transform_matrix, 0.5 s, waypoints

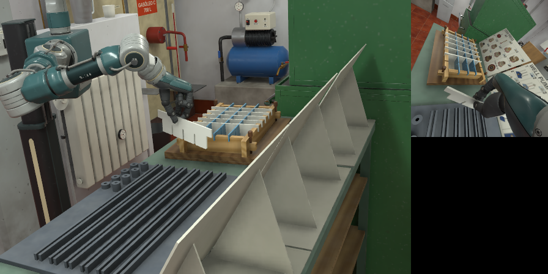R 505 -425 176, 1 3 -100, 78 62 3, 0, tips 14 37 124, 23 50 125, 7 53 125, -10 43 56, -22 42 51. Base. Camera 719 -1637 551, -11 94 -34, 99 9 -7
matrix: -0.622 0.783 0.013 0.505 0.783 0.621 0.030 -0.425 0.015 0.029 -0.999 0.176; gripper: 0.000; thumb: 0.014 0.037 0.124; index: 0.023 0.050 0.125; middle: 0.007 0.053 0.125; ring: -0.010 0.043 0.056; little: -0.022 0.042 0.051
base: 0.000 0.000 0.000

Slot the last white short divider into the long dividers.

matrix: -0.874 0.486 0.005 0.551 0.486 0.873 0.041 -0.308 0.016 0.039 -0.999 0.175; gripper: 0.001; thumb: 0.018 0.054 0.119; index: 0.022 0.047 0.124; middle: 0.005 0.045 0.121; ring: -0.011 0.043 0.056; little: -0.021 0.041 0.051
